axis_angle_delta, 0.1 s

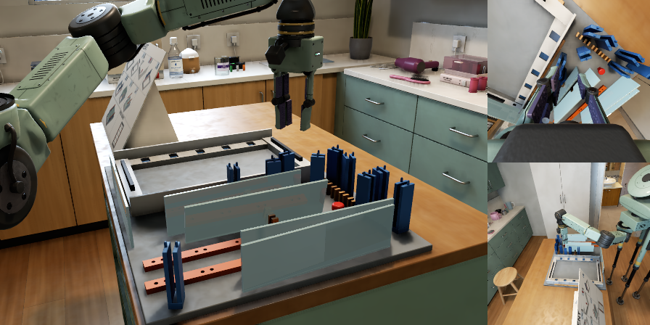R 739 -83 174, 0 0 -100, 25 -97 0, 32. Base. Camera 149 -623 405, 60 71 -37, 75 -66 -3

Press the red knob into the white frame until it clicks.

position: 0.0 -1.6 0.1; rotation: 0.00 0.00 1.00 16.0
base: 0.0 0.0 0.0
